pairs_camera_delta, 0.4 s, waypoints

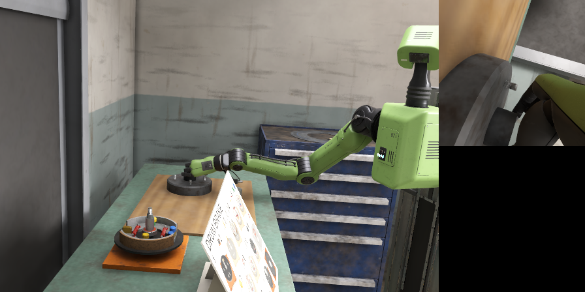R -127 109 1665, -60 17 78, -78 9 -62, 28, tips 15 12 124, 15 65 126, 6 44 64, -10 42 57. Base. Camera 1380, 6 -97 -22

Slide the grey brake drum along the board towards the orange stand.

position x=+2 y=+3 z=-2 rotation rx=-0.7 ry=-0.7 rz=+0.7 grip=-14 thumb thumb_x=+4 thumb_y=+39 thumb_z=-10 index index_x=+7 index_y=-37 index_z=-19 middle middle_x=+0 middle_y=+1 middle_z=-1 ring ring_x=+0 ring_y=+1 ring_z=-1 | base forward=+0 left=+0 turn_left=+0.1
